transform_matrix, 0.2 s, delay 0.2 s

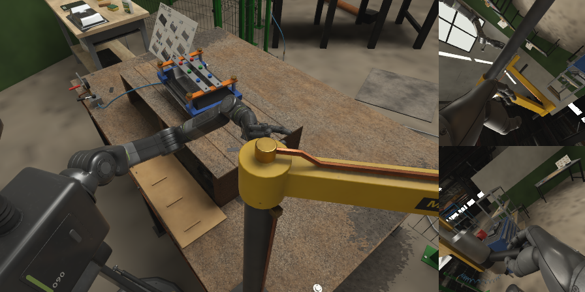R 564 -223 565, 73 62 -29, 65 -76 0, 16, tips 15 34 123, 21 63 125, 4 67 125, -12 61 122, -28 63 109. L 499 422 557, 96 -13 26, 13 99 0, 35, tips 15 -22 125, 24 -72 126, 6 -72 126, -10 -40 66, -22 -39 60. Base. Camera 531 -119 1090, -26 64 -73, 95 32 -5
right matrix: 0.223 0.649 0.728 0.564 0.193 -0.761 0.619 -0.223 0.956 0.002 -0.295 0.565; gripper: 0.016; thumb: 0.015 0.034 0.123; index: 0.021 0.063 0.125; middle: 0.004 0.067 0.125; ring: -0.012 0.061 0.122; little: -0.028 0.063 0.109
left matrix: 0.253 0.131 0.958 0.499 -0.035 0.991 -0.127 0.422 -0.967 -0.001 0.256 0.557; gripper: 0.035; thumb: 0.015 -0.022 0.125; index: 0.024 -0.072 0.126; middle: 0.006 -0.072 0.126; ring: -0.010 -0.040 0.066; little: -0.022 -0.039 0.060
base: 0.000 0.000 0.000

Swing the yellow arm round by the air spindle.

right matrix: 0.229 0.645 0.729 0.566 0.192 -0.764 0.616 -0.224 0.954 -0.001 -0.299 0.564; gripper: 0.001; thumb: 0.018 0.055 0.115; index: 0.021 0.052 0.121; middle: 0.005 0.054 0.119
left matrix: 0.254 0.131 0.958 0.500 -0.035 0.991 -0.127 0.421 -0.967 -0.001 0.257 0.557; little: -0.021 -0.039 0.060
base: 0.007 -0.005 0.008
